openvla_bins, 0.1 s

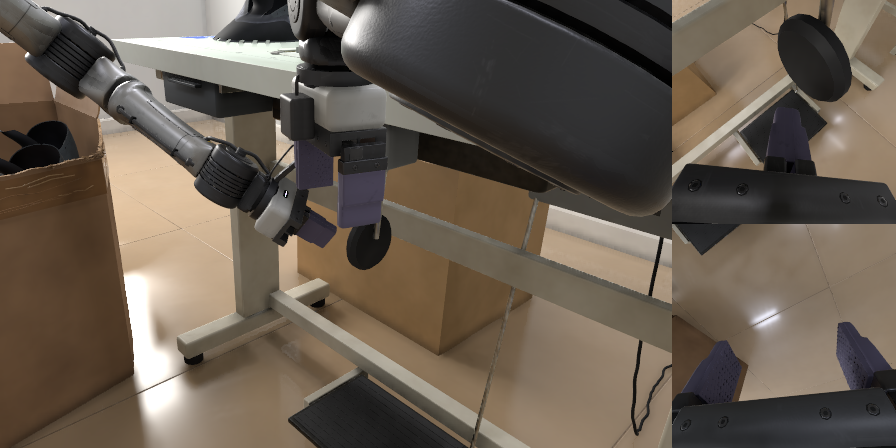R -1 -30 512, -1 91 40, 40 37 -84, 94. L -19 16 843, 82 50 27, -8 58 -81, 0. Camera 854, 2 -92 -39

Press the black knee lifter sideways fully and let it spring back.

128 128 128 128 128 128 255 128 128 128 128 128 128 1
